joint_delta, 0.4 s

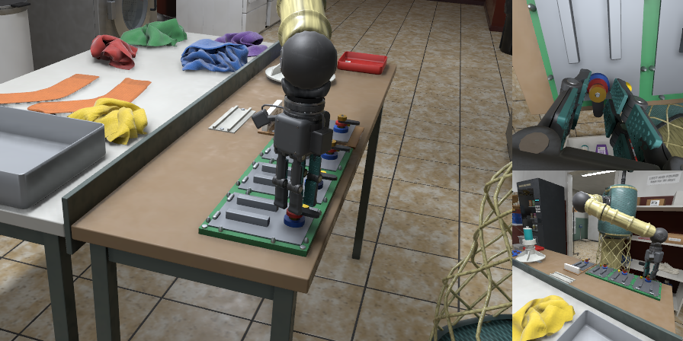R joints 83 20 74 92 -97 -72 131, 725 59 64, 0 0 -100, -84 -54 0, 29. Torso joints 775. Camera 1073 864 515, -29 -86 -42, -95 30 5

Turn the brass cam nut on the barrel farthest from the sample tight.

R516495478500515515021500
